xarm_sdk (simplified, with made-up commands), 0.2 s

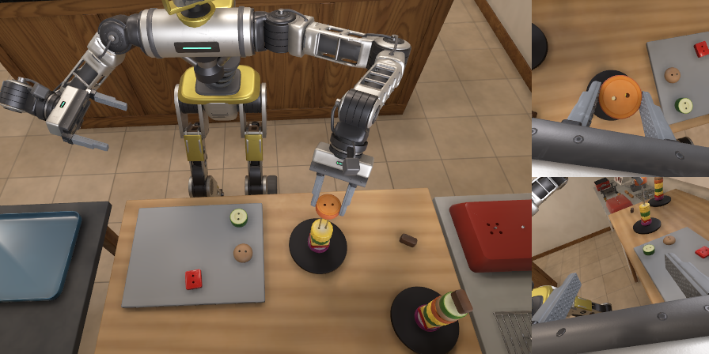R 356 -175 1124, 12 93 -34, 99 -14 -4, 110. L 548 319 1090, 48 -19 -86, -36 -93 0, 50. Camera 881 213 1732, -53 -3 -85, -2 100 -3
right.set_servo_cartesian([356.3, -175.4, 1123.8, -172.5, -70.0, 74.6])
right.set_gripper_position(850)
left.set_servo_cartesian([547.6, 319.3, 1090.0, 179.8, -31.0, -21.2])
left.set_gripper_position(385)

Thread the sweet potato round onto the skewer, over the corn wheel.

right.set_servo_cartesian([356.1, -175.4, 1123.8, -172.5, -70.0, 74.8])
left.set_servo_cartesian([551.0, 318.6, 1082.0, 180.1, -31.2, -21.1])
left.set_gripper_position(311)
